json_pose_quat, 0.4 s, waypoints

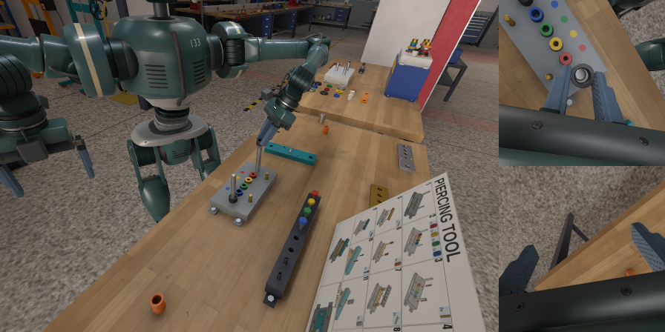R 340 -344 206, -1 -1 -100, -1 100 -1, 110. L 335 180 157, -13 -45 -88, -97 26 0, 26. Base. Camera 853 -228 549, -65 46 -61, 54 84 6
{"right": {"position": [0.340, -0.344, 0.206], "rotation": [0.003, 0.004, -1.000, 0.003], "gripper": 0.110}, "left": {"position": [0.335, 0.180, 0.157], "rotation": [0.193, 0.590, -0.771, 0.145], "gripper": 0.026}, "base": [0.000, 0.000, 0.000]}

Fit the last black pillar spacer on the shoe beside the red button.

{"right": {"rotation": [-0.001, -0.001, -1.000, 0.000]}, "left": {"position": [0.336, 0.178, 0.149], "rotation": [0.193, 0.589, -0.771, 0.145], "gripper": 0.016}, "base": [-0.001, 0.000, 0.000]}
